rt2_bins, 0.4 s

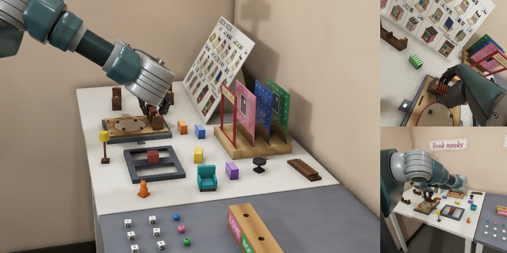R 506 -84 855, 4 4 -100, 84 -53 1, 34, tips 15 22 125, 24 71 126, 6 71 125, -10 42 60, -22 40 54. Base. Camera -440 -1279 1462, 62 67 -40, 74 -68 1

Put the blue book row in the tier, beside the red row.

0 128 129 135 128 128 128 163 128 128 128 128 128 128 128 128 128 128 128 129 128 128 129 128 128 128
